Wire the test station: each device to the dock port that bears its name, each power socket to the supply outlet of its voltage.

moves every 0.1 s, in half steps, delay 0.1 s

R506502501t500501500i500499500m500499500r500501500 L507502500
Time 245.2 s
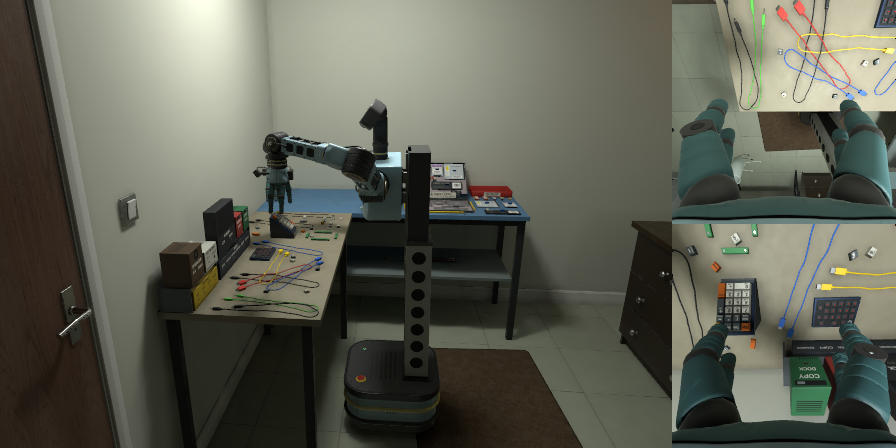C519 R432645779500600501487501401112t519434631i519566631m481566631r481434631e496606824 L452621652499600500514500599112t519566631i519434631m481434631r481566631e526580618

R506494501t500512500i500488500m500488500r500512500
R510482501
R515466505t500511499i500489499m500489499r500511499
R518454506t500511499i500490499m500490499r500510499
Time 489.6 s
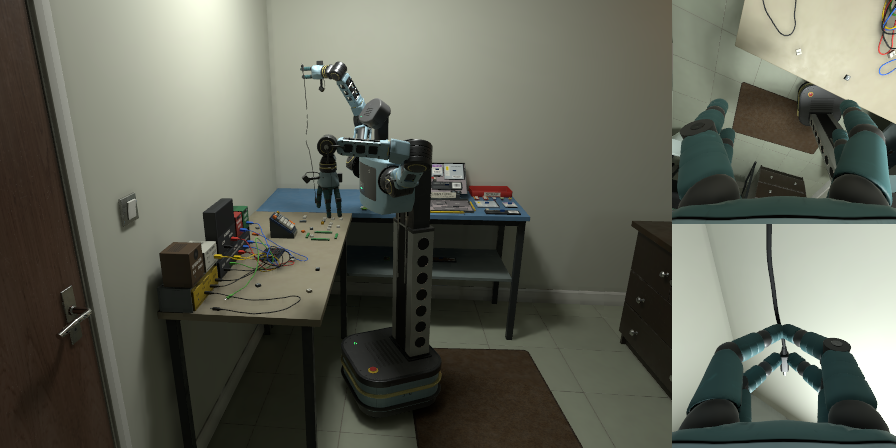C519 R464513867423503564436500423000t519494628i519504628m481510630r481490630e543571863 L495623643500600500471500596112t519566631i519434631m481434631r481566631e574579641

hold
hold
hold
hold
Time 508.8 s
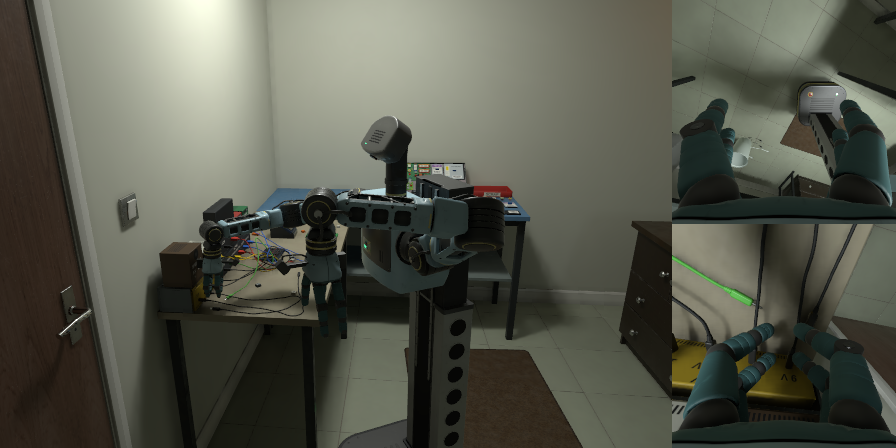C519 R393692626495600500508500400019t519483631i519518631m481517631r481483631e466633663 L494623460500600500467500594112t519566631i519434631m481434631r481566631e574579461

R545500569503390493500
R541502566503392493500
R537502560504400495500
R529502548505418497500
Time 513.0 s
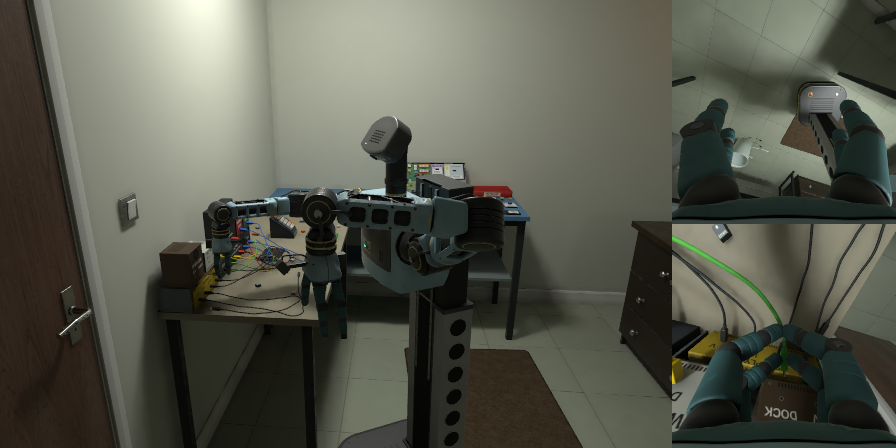C519 R400678637497600500518500402000t519493629i519505629m481510630r481491630e472626674 L494623460500600500467500594112t519566631i519434631m481434631r481566631e574579461

R490484480499540503500
hold
hold
hold
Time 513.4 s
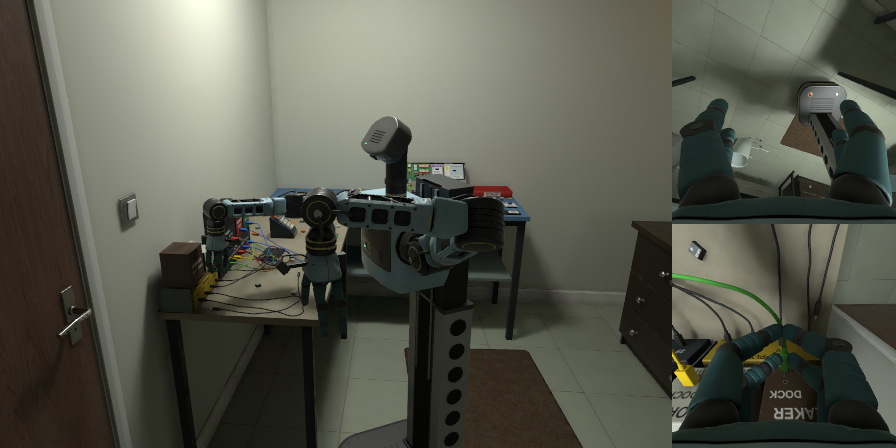C519 R397674633495600501487500401000t519493629i519505629m481510630r481491630e469626670 L494623460500600500467500594112t519566631i519434631m481434631r481566631e574579461

hold
hold
hold
R506500499i500462465
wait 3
R503500498
R502500499500498500500
R497500499
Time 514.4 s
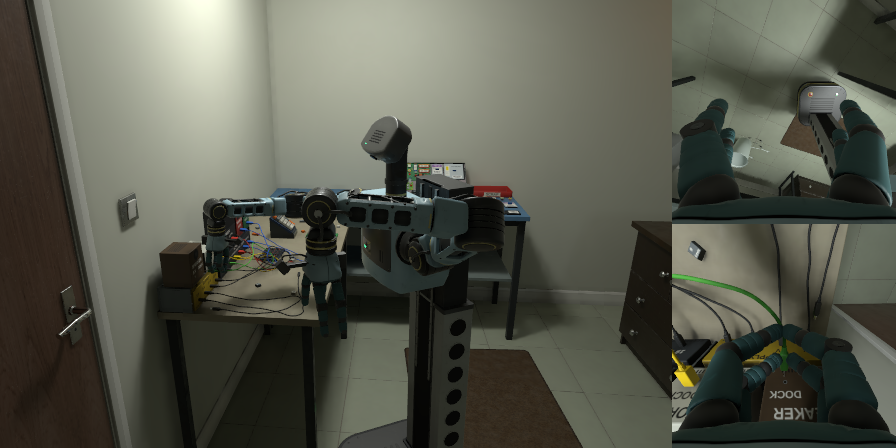C519 R397674633495600501487500401000t519493629i519505629m481510630r481491630e469626670 L494623460500600500467500594112t519566631i519434631m481434631r481566631e574579461

R496500500501498502500
R496500500
R496500500
R496498500
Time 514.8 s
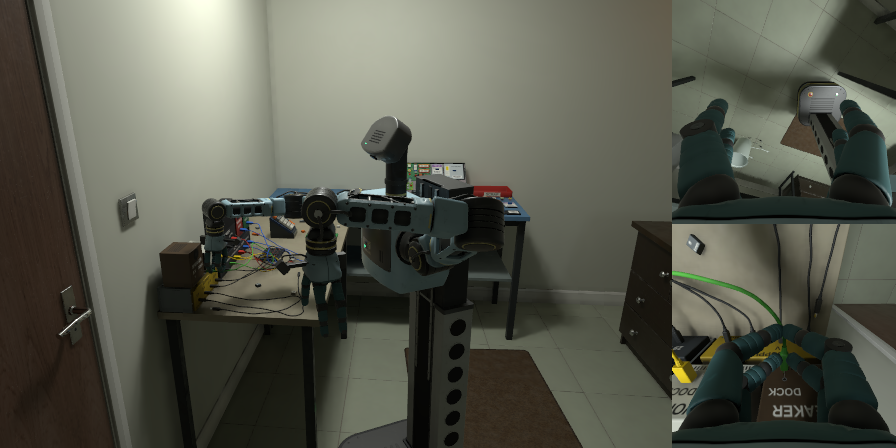C519 R395674633495600501488500401000t519493629i519505629m481510630r481491630e469626669 L494623460500600500467500594112t519566631i519434631m481434631r481566631e574579461

R496500500
R496500500
R494502499499500503500
R493502500
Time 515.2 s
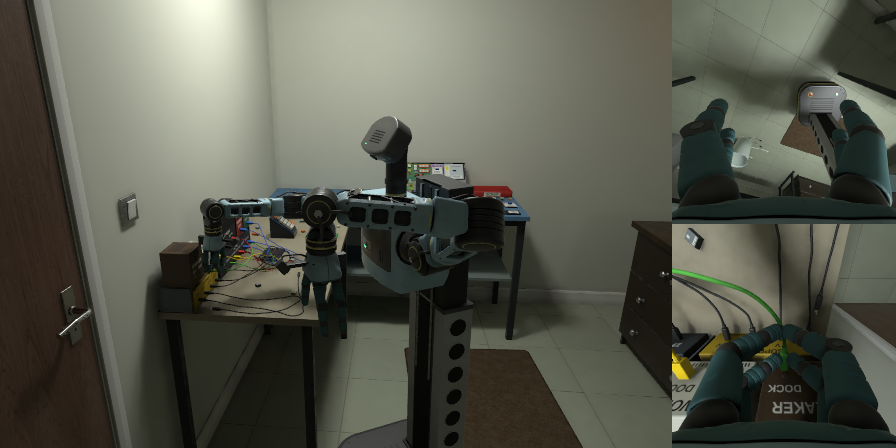C519 R394674633495600501488500401000t519493629i519505629m481510630r481491630e468626668 L494623460500600500467500594112t519566631i519434631m481434631r481566631e574579461

R493502500500500504500
R491502501500500504500
R488504503500500504500
R487504501500500504500
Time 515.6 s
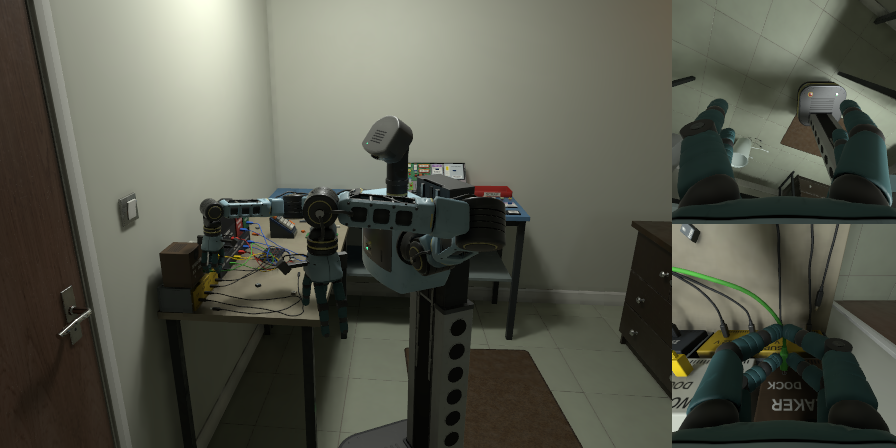C519 R392674634493600501488500401000t519493629i519505629m481510630r481491630e467627667 L495623460500600500467500594112t519566631i519434631m481434631r481566631e574579462

R487502501
R485502502
R480502503
R478504502
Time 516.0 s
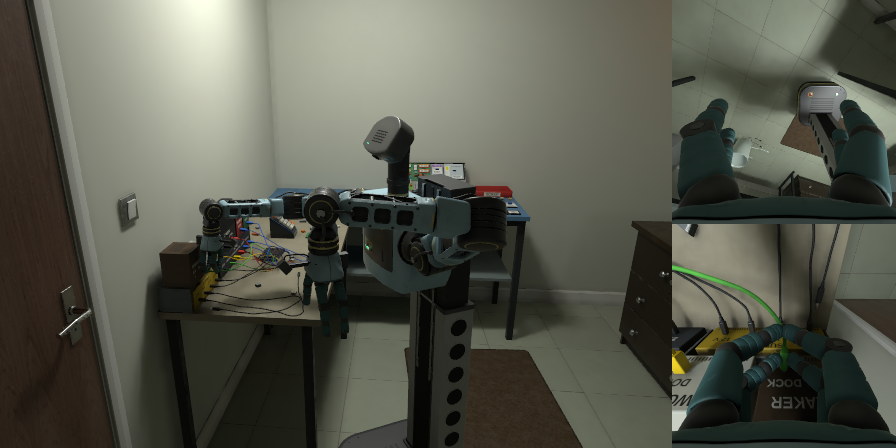C519 R391674634492600501489500401000t519494628i519505629m481510630r481491630e467627666 L495623460500600500467500594112t519566631i519434631m481434631r481566631e574579462

R480504503
R480504503
hold
hold
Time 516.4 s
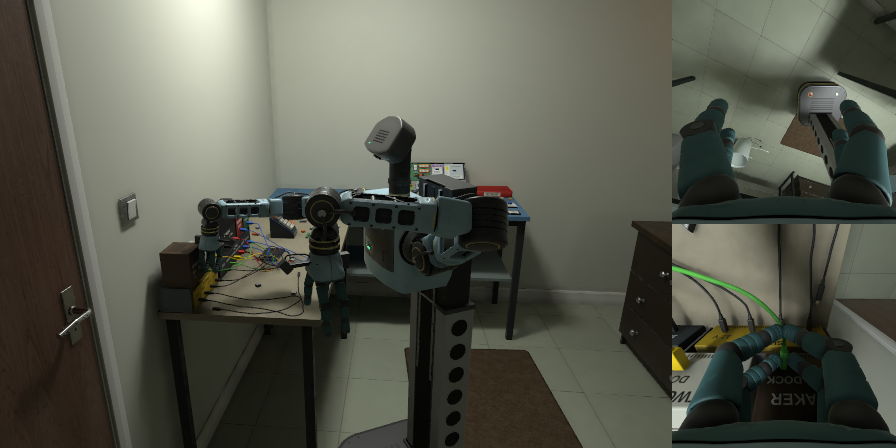C519 R390674634492600501489500401000t519494628i519505629m481510630r481491630e466627664 L496623460499600500467500594112t519566631i519434631m481434631r481566631e573578462

hold
hold
R500502500498500501500t500527481m500458463
R515500498t500520488i500470477m500466475r500534476
R518500498t500505498i500490494m500486493r500514493
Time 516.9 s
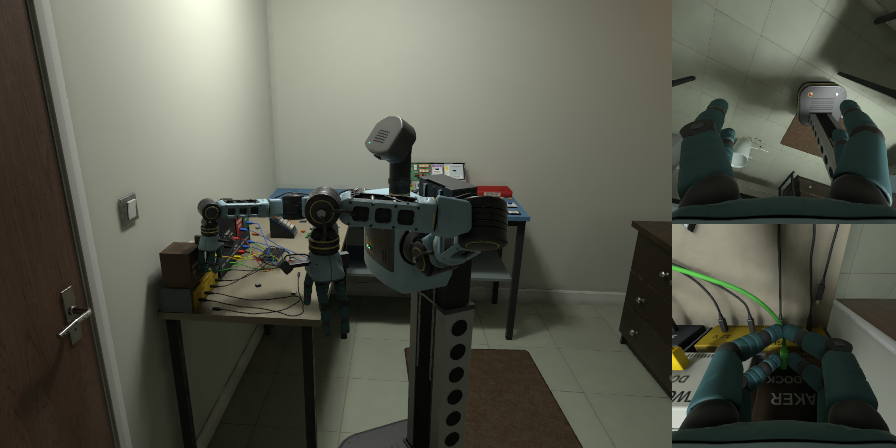C519 R390674634492600501489500401000t519494628i519505629m481510630r481491630e465627664 L495623460500600500467500594112t519566631i519434631m481434631r481566631e573578462

Rt500493503i500507502m500503501r500497501
Rt500491503i500509502m500505501r500495501
Rt500491503i500510503r500494502
Rt500494502i500506502m500503501
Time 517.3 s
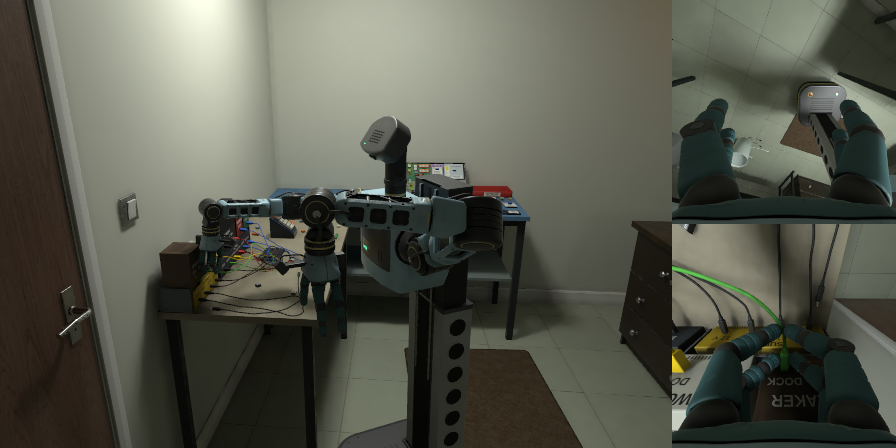C519 R391674634492600501489500401005t519489630i519510630m481513631r481488630e467627667 L494623460500600500467500594112t519566631i519434631m481434631r481566631e574579462

R508498498t500493500i500505500m500504500r500495500
R510484496t500496500i500503500m500503500r500497500
R518468491499502498500t500500499
R525462473500504496500
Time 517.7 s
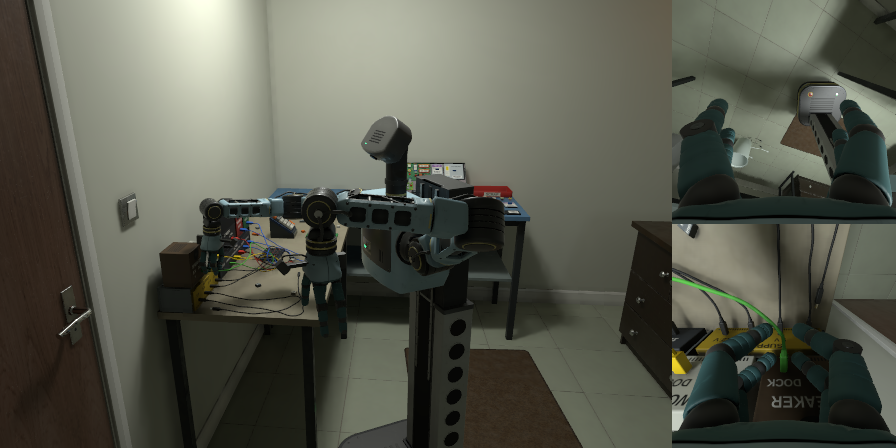C519 R392674634492600501489500401019t519481632i519516631m481516631r481483631e467627667 L494623460500600500467500594112t519566631i519434631m481434631r481566631e574579461

R533470451499508494500
R538482425498512489500
R542494411497514488500e470504448
R538506416498514489500e469504446
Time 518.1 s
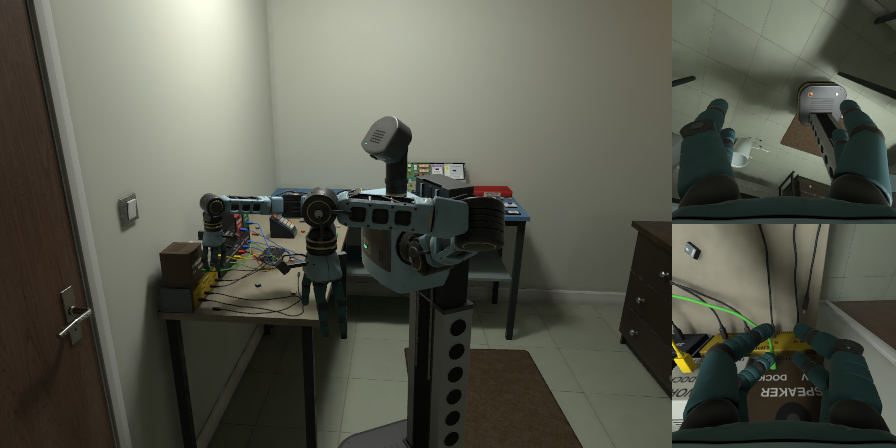C519 R396668627495600500485500401020t519482631i519518631m481518631r481482631e466626666 L494623460500600500467500594112t519566631i519434631m481434631r481566631e574579461

R531518432499510491500
R522544459499506494500
R514570480
R507592493
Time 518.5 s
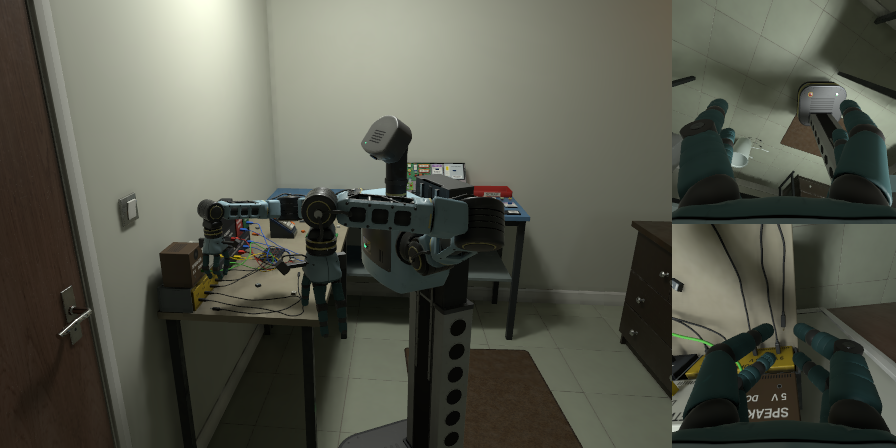C519 R401671614501600500478500402019t519482631i519518631m481518631r481482631e464627660 L494623460500600500467500594112t519566631i519434631m481434631r481566631e574579461

R503598498
R504586500
R506566499
R506538499
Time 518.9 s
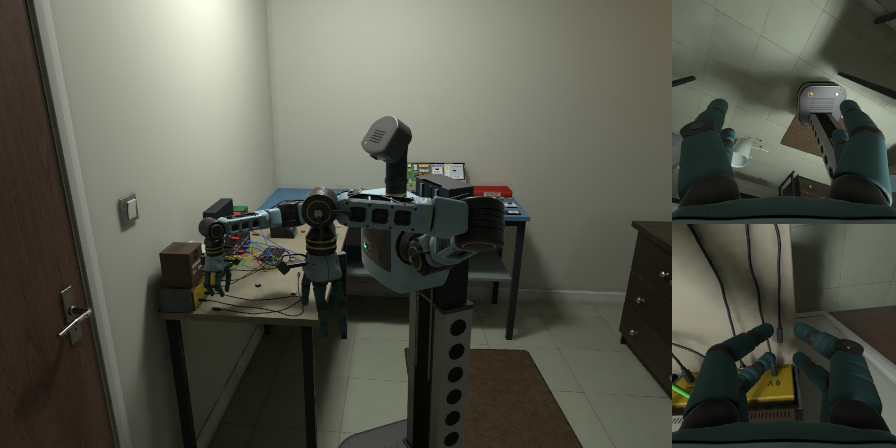C519 R401686614502600499478500402019t519482631i519518631m481518631r481482631e464632660 L494623460500600500467500594112t519566631i519434631m481434631r481566631e574579461

R506518499
hold
hold
hold
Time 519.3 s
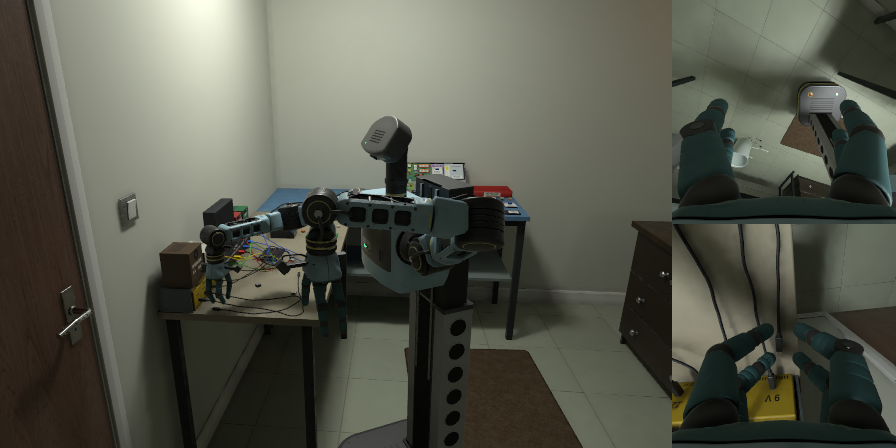C519 R402691613502600499478500402019t519482631i519518631m481518631r481482631e465634660 L494623460500600500467500594112t519566631i519434631m481434631r481566631e574579461

R505510497501498502500
R506520494501494502500
R506528494
R505530497500496500500
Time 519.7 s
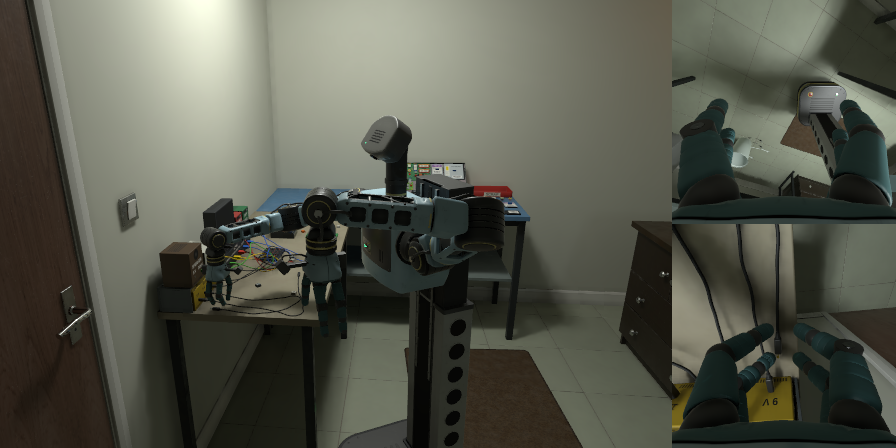C519 R402693613501600500480500402019t519482631i519518631m481518631r481482631e465635659 L494623460500600500467500594112t519566631i519434631m481434631r481566631e574579461

R505528504
R506524510
R507520512
R508520514
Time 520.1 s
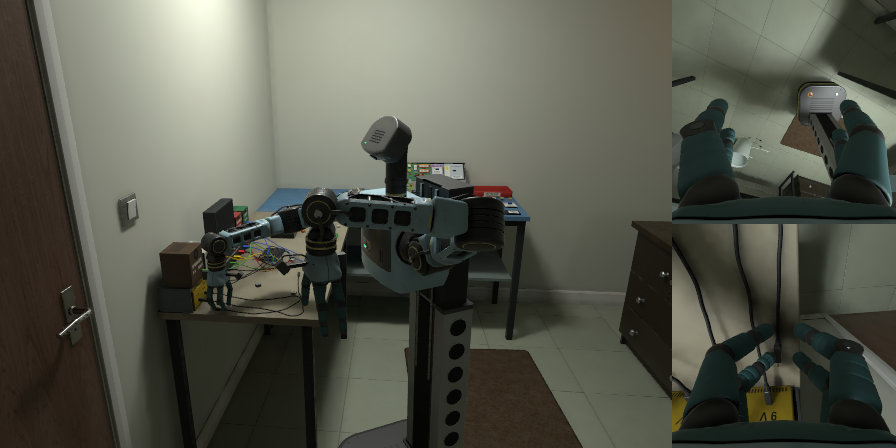C519 R402698613502600500481500402019t519482631i519518631m481518631r481482631e465636659 L494623460500600500467500594112t519566631i519434631m481434631r481566631e574579461

R508520509
R506518506
R504512502
R504506500
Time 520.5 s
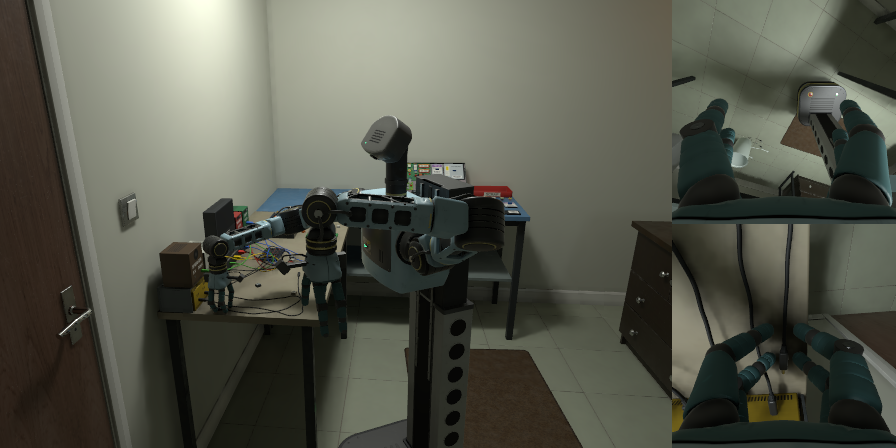C519 R402701615502600500481500402019t519482631i519518631m481518631r481482631e466637660 L494623460500600500467500594112t519566631i519434631m481434631r481566631e574579461

hold
Rt500505500i500495500m500495500r500505500
hold
Rt500505500i500494500r500505500
Rt500501500i500498500m500499500r500502500
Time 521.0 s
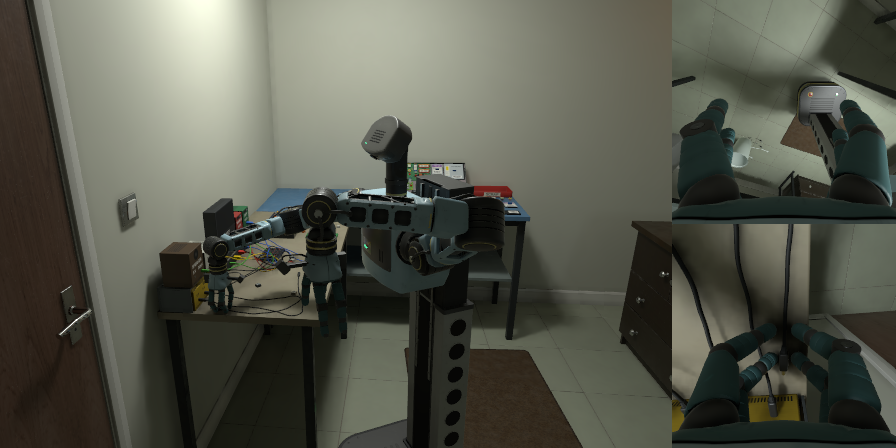C519 R402702615502600500481500402013t519486631i519515631m481515631r481485631e466638660 L494623460500600500467500594112t519566631i519434631m481434631r481566631e574579461

Rt500505498i500492497m500493497r500508497
Rt500510496i500485493m500485494r500515494
Rt500514493i500479489m500478489r500522489
Rt500511495
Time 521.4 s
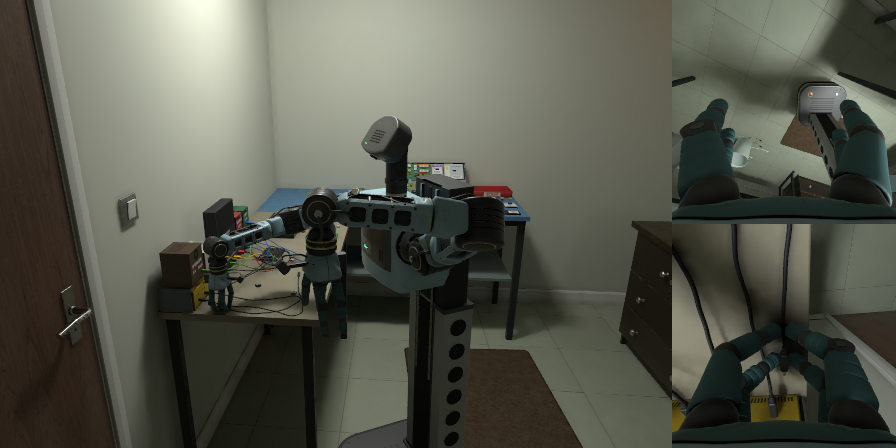C519 R402702615502600500481500402000t519491629i519507629m481512630r481489630e466638660 L494623460500600500467500594112t519566631i519434631m481434631r481566631e574579461

hold
hold
R504486500t500518490i500472481m500468480r500532480
R505468497t500527481i500461466m500458464r500543464
R507442496t500528480i500461465m500457463r500543463
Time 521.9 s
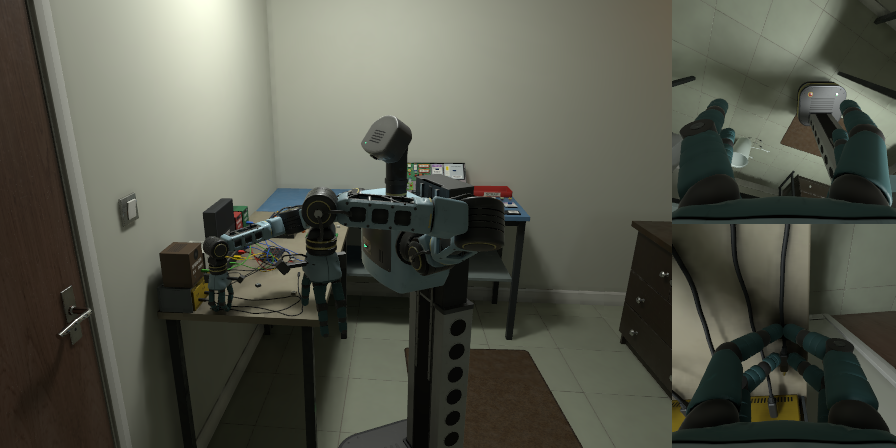C519 R402702615502600500481500402000t519492629i519507629m481511630r481490630e466638660 L494623460500600500467500594112t519566631i519434631m481434631r481566631e574579461

R506420494
R506402494e484466489
R505394497
R503404501
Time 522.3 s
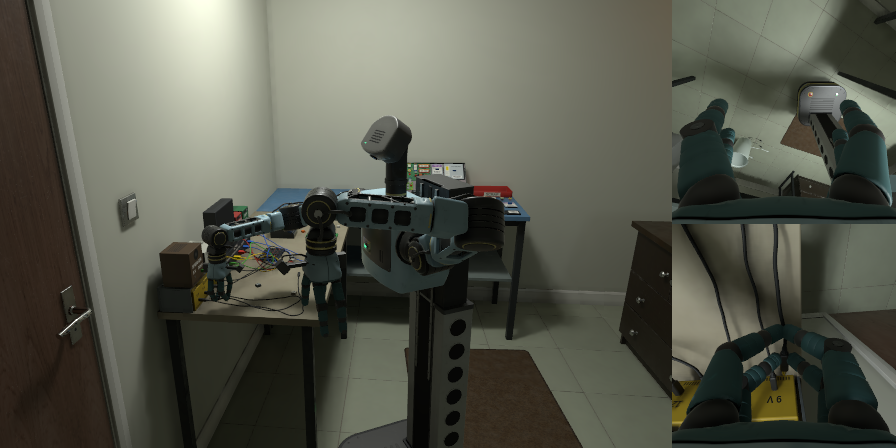C519 R402689615501600500481500402000t519494628i519504628m481510630r481490630e466634661 L494623460500600500467500594112t519566631i519434631m481434631r481566631e574579461

R496420505501498502500
R483448518500494504500
R468472529502492508500
R464490534501492509500
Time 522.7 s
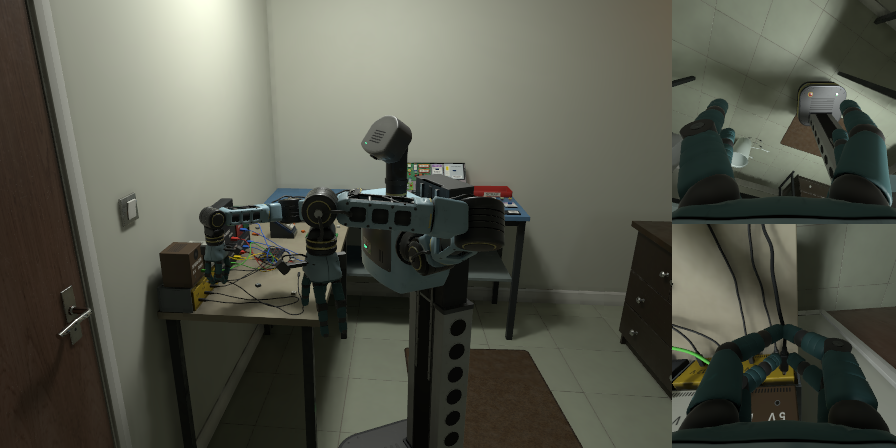C519 R401675616500600500482500402000t519494628i519504628m481510630r481490630e464628662 L494623460500600500467500594112t519566631i519434631m481434631r481566631e574579461

R468498529501492509500
R483500518
hold
hold
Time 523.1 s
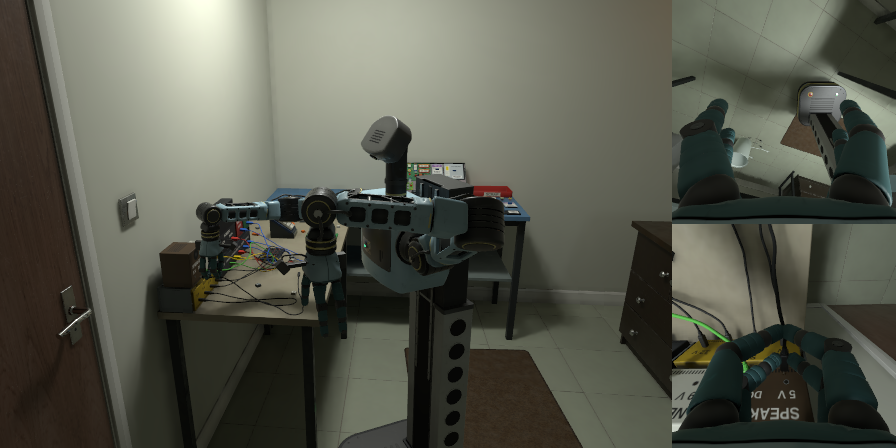C519 R395674621496600500487500401000t519494628i519504628m481510630r481490630e464627661 L494623460500600500467500594112t519566631i519434631m481434631r481566631e574579461

R504500500501500502500
hold
hold
hold
R503500498
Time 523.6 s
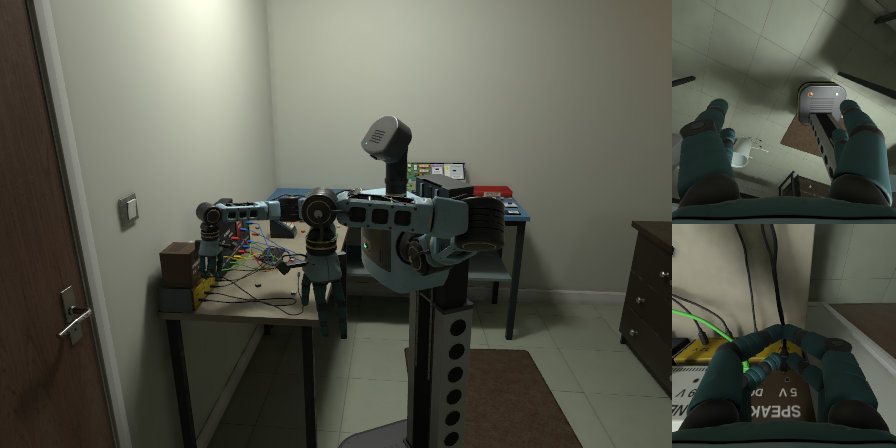C519 R394674621495600501487500401000t519494628i519504628m481510630r481490630e464627662 L494623460500600500467500594112t519566631i519434631m481434631r481566631e574579461

R500500493501498502500t500525482r500543462
R498500492
R494500494
R494500499
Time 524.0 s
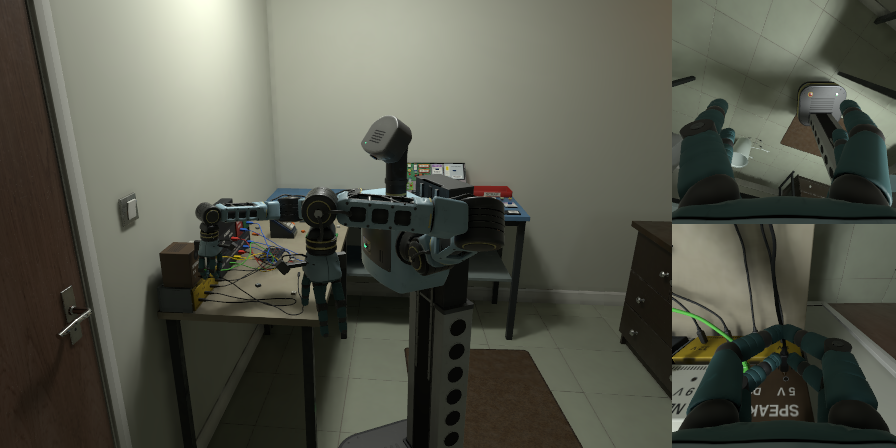C519 R394674621495600501488500401000t519495627i519504628m481510630r481490630e464627661 L494623460500600500467500594112t519566631i519434631m481434631r481566631e574579461

R496500500
R498500501
R497500499
R496500500
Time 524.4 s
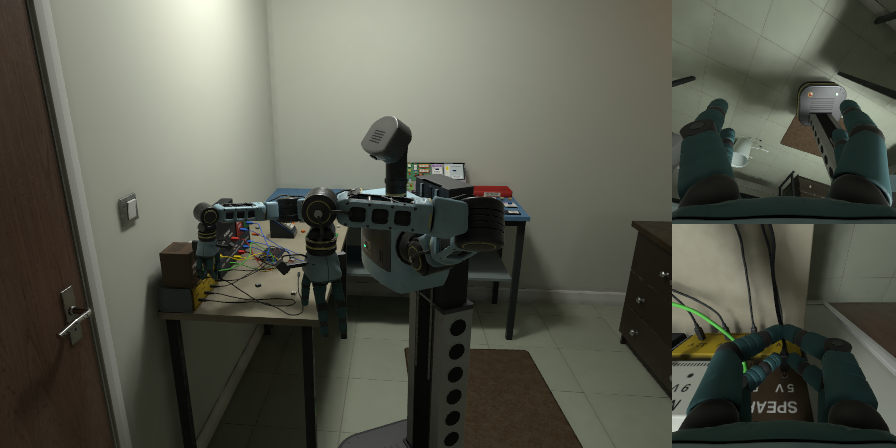C519 R392674621495600501488500401000t519495627i519504628m481510630r481490630e463627659 L494623460500600500467500594112t519566631i519434631m481434631r481566631e574579461

R493502500499500503500
R493502500
R491502501500500504500
R487502501500500504500
